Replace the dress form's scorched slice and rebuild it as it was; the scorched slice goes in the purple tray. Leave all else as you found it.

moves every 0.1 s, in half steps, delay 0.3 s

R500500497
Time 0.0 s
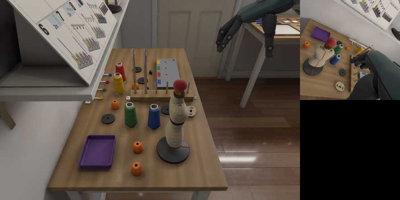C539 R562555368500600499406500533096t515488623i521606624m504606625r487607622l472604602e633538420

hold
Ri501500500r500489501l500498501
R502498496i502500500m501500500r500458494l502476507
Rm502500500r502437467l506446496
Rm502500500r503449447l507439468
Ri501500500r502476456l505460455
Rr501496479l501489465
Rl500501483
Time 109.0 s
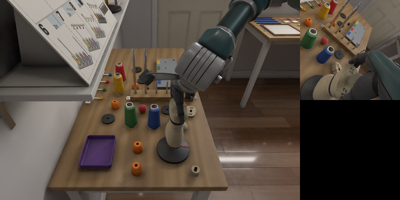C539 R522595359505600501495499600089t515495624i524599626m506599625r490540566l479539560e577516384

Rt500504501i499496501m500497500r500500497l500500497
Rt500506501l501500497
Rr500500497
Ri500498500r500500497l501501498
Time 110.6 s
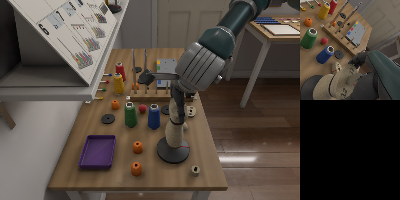C539 R522595359505600501495499600083t515497625i524596625m506594625r490541559l479541553e577516384

Ri500502500m500503500
Ri500504500m500505500r499499502l500499502
Ri500503500r499498503l499500503
Rl500500503
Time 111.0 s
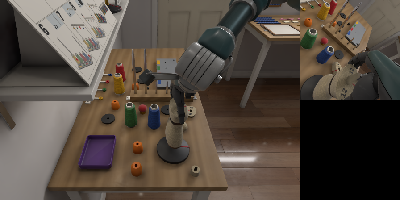C539 R522595359505600501495499600088t515495625i524598625m506596625r491541559l479541553e577516384

Rt500499500r500500502l500500503
R502498499r500500502
R502494499501498502500r500500502l500500502
R502492499r500500502
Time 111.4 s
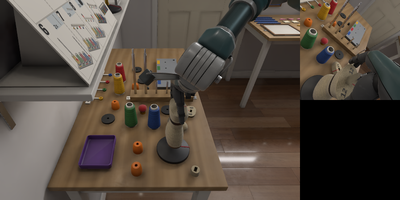C539 R522595359505600501495499600093t515493625i524602625m506601625r490539562l478540556e577516384

Rl500500501
Rr500501501
Rr500501501
Rr500501501l501499501
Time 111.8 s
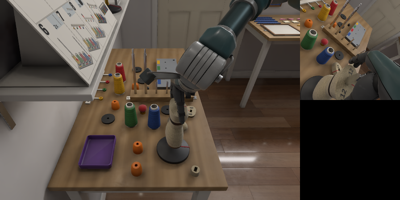C539 R522594359505600502494499600094t515492624i524602625m506601625r490539564l478540558e578516384

Rt500504500i500495500m500495500
hold
Rt500504500i500496500m500495500
Rt500501500i500501500m500499500
Rt500506501i500498500m500497500r500500499l500500498
Rm500496500r500500497
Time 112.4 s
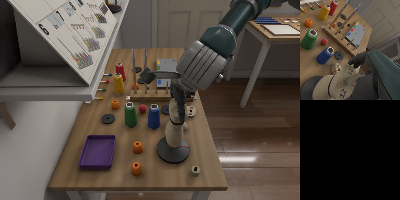C539 R522594359505600502494499600087t515496625i524597626m506598625r490540566l479539560e578516384

Rt500506501l500500497
Rt500506501i499497501r500500497
Rr500500497l501501498
Rm500496500r500500497l501501498
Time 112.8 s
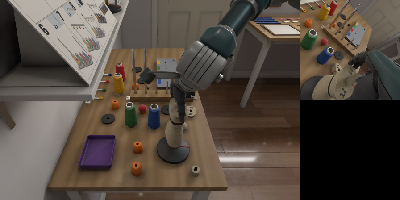C539 R522594359505600502494499600084t515498625i524597625m506596625r490540565l479539558e578516384

Ri500497500l500501498
R500496497
R500490497r500501498l500501498
R500484497
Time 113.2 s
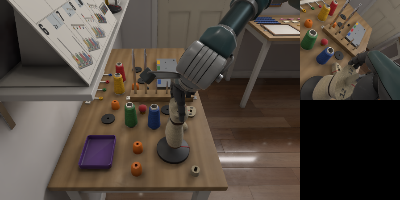C539 R522594359505600502494499600083t515498625i523596626m506596625r490540561l479540555e578516384

R503480498
R503482498
R500482497e503488498
R500482497
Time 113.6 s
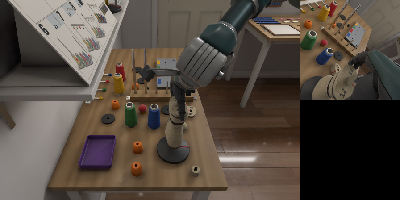C539 R522592359505600502494499600083t515498625i524596625m506596625r490541559l479541553e578516384

R500482497
R502482499
R502482499
R500482497
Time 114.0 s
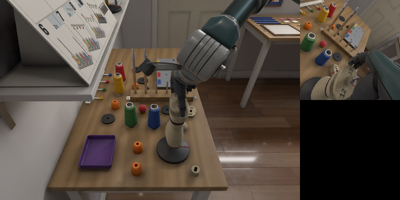C539 R522589359505600502494499600083t515498625i524596625m506595625r490541558l479541553e579513384

R502482496
R502482496
R500482497
R500482497
